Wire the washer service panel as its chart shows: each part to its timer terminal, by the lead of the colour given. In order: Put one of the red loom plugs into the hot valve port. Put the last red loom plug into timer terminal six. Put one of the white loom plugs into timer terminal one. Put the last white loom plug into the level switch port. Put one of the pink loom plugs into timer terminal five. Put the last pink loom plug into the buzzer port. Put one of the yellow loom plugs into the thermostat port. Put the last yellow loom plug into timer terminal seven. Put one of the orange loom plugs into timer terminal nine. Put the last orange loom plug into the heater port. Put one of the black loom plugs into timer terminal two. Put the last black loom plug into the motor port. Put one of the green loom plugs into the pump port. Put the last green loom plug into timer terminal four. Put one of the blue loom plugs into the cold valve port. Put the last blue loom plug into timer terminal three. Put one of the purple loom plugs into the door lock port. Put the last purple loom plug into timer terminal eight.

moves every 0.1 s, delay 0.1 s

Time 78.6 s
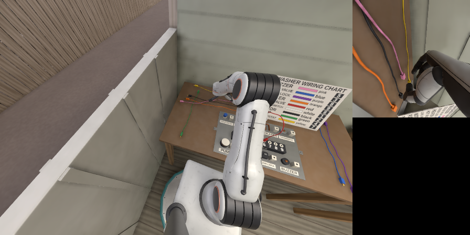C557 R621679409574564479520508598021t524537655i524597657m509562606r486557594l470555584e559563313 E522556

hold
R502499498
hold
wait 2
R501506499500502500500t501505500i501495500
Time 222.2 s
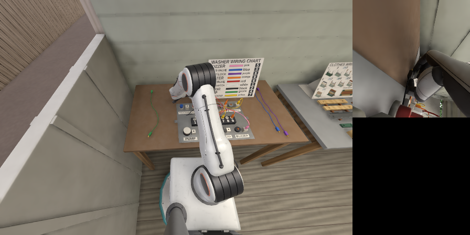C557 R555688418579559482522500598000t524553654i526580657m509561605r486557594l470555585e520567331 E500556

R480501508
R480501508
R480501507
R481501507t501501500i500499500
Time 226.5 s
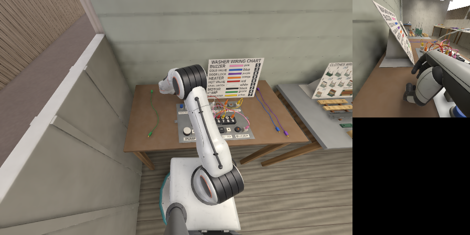C557 R535682426531582549594482471021t524537655i524596657m509561605r486557594l470555585e512568328 E500556

hold
hold
R501489499
R501479500499500501500
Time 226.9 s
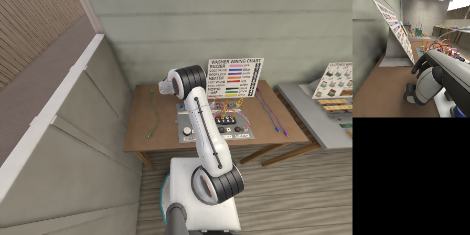C557 R535682426531582549594482470021t524537655i524596657m509561605r486557594l470555585e512568329 E500556

R501476502497499506500
R501479505495497513500
R501482506493495519500
R502484506492493523500
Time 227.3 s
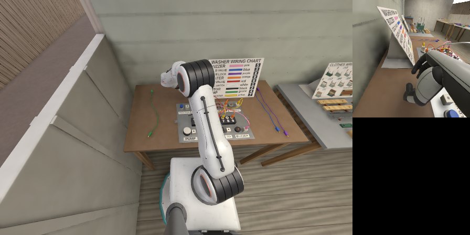C557 R534673428518587545596494474021t524537655i524596657m509561605r486557594l470555585e516561325 E500556

R502485506494491525500
R503485506497490526500
R503486506500488525500
R502487505504487524500
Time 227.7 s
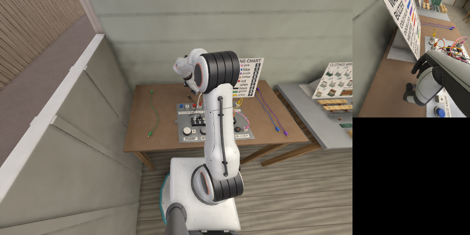C557 R532667431480590539595528486021t524537655i524596657m509561605r486557594l470555585e528551318 E500556

R501488505508487522500
R501488504511488519500
R500489504513490515500
R499490504514492511500
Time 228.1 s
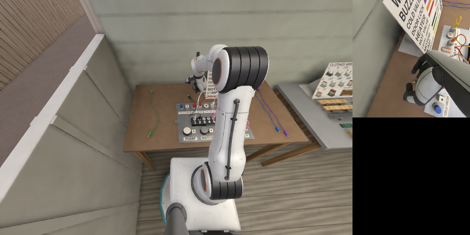C557 R530662433450576541585553505021t524537655i524596657m509561605r486557594l470555585e538544311 E500556

R498491503515493507500
R497491503516495503500
R498492502515497500500
R497492502513498497500
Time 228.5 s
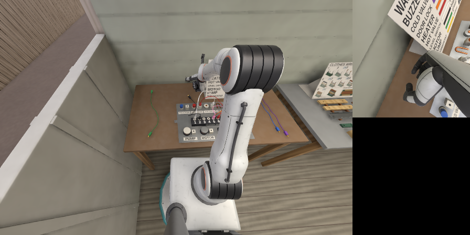C557 R528656437437558552577557529021t524537655i524596657m509561605r486557594l470555585e541541306 E500556

R496494502511499496500
R496495502508500496500
R498497501506500496500
R497496501506501495500
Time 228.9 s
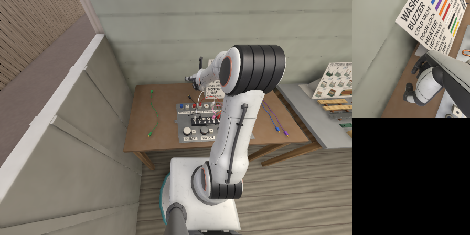C557 R527654438440554559579548538021t524537655i524596657m509561605r486557594l470555585e540540305 E500556

R496497501506502493500
R496498501507502489500
R498502497506503485500
R500506493504505484500
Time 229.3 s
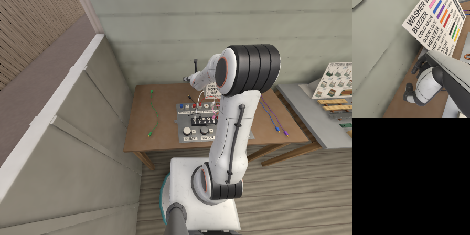C557 R526653439448555565586532540021t524537655i524596657m509561605r486557594l470555585e537540304 E500556

R501508492501506482500
R501511491498507479500
R501512491495508478500
R500513492492509477500
